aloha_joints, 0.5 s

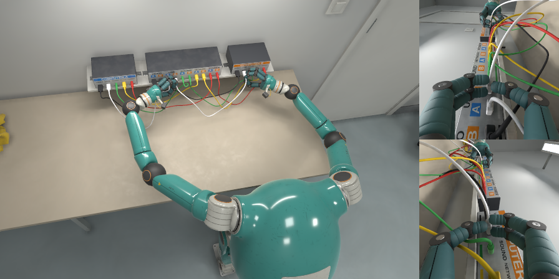R joints 74 43 -28 80 129 -29 -69, 697 -28 195, 47 88 9, -4 -8 100, 2, tips 0 -11 130, 12 7 130, -12 9 130. L joints 70 54 -4 55 131 -70 -77, 701 289 195, 45 -89 0, 2 1 -100, 2, tips 0 11 130, 12 -7 130, -12 -9 131. Torso joints 362. Base. Camera -143 435 1347, 42 -18 -89, -21 -97 10
[1.219, 0.951, -0.073, 0.955, 2.287, -1.227, -1.349, 0.02, 0.000, 0.011, 0.130, 0.012, -0.007, 0.130, -0.012, -0.009, 0.131, 1.285, 0.749, -0.485, 1.397, 2.243, -0.510, -1.202, 0.02, 0.000, -0.011, 0.130, 0.012, 0.007, 0.130, -0.012, 0.009, 0.130, 0.362, 0.000, 0.000, 0.000]

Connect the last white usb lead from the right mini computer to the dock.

[1.260, 0.937, -0.085, 0.887, 2.283, -1.257, -1.374, 0.00, 0.000, -0.014, 0.109, 0.012, 0.013, 0.116, -0.012, 0.013, 0.115, 1.293, 0.738, -0.478, 1.372, 2.247, -0.523, -1.218, 0.00, 0.000, 0.012, 0.109, 0.012, -0.011, 0.117, -0.012, -0.013, 0.115, 0.362, 0.000, 0.000, 0.000]
